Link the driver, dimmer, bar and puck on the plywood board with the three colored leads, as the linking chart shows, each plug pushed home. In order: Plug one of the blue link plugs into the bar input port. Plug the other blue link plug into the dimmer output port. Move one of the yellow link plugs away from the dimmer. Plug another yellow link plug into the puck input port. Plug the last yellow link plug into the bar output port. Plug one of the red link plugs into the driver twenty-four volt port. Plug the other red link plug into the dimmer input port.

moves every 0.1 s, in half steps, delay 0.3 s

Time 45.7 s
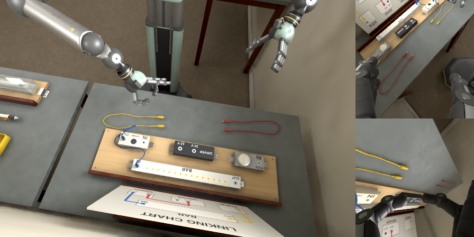C563 R485685367556581485560473575023t500479629i523600631m500519631r477599632e380610411 L596645398454574451448522582126t500576645i523426647m500426647r477426647e613549498

R516546485489438519500
R508548490492458510500
R502548496496474505500
R500540500
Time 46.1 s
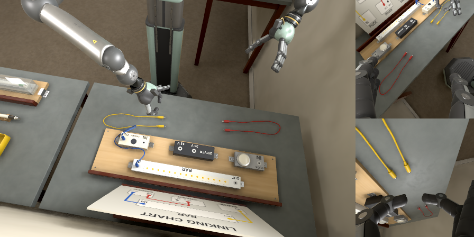C563 R491694363544590502515491599023t500479629i523600631m500519631r477599632e400604400 L596645398454574451448522582126t500576645i523426647m500426647r477426647e613548499

R499526503498498501500
R498512504
R498502501
R498498501
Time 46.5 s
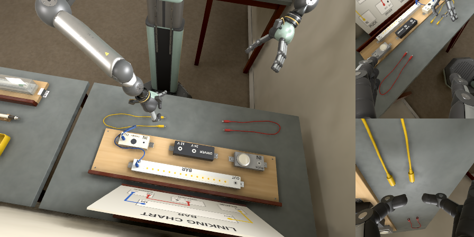C563 R492703362541591505503493600023t500479629i523600631m500519631r477599632e407607399 L596645398454574451448522582126t500576645i523426647m500426647r477426647e613548499

hold
R498504501
R498518501
R498532501
R498536501
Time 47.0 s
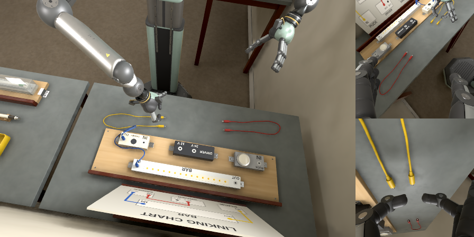C563 R492704362541591505503493600023t500479629i523600631m500519631r477599632e407607399 L596645398454574451448522582126t500576645i523426647m500426647r477426647e613548499

R498534501
R499530503
R499524503
R498520501
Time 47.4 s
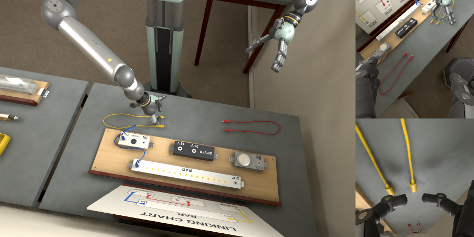C563 R492711362541591505503493600023t500479629i523600631m500519631r477599632e409612399 L596645398454574451448522582126t500576645i523426647m500426647r477426647e613548499

R497520502
R499510503500500500500
R498506504i500502498
hold
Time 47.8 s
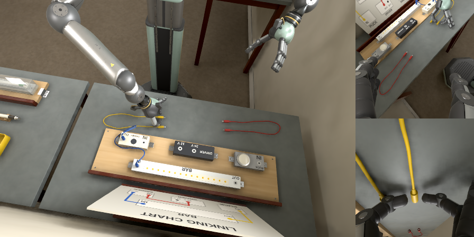C563 R492716361541591505503493600021t500480628i523601630m500519631r477599632e411614400 L596645398454574450448522582126t500576645i523426647m500426647r477426647e613548499

Rt500498502
Rt500501502i500501499m500497500r500503497
Rt500503502m500495500
Rm500495500
Rt500503501m500495500
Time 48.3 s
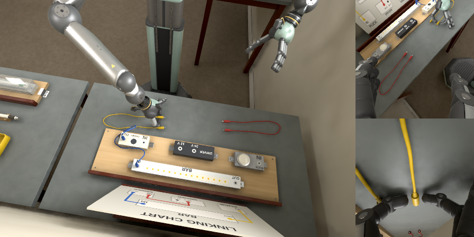C563 R492716361541591505503494600020t500481627i523602630m500519631r477599632e411614400 L596645398454574450448522582126t500576645i523426647m500426647r477426647e613548498

Rt500503501m500495500
Rm500495500
Rt500503501m500495500
Rt500499501m500499499
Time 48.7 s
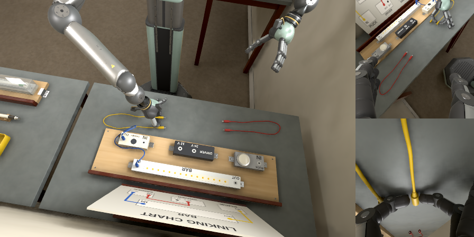C563 R492716361541591504503494600010t500484628i523602630m500512631r477599633e411614400 L596645398454574451448522582126t500576645i523426647m500426647r477426647e613548498

Rt500501500i500499501m500495497r500502498
Rt500503498i500496504m500492495r500499501
Rt500504498i500492506m500491495r500496503
Rt500506498m500491495r500494504
Ri500494505r500494504
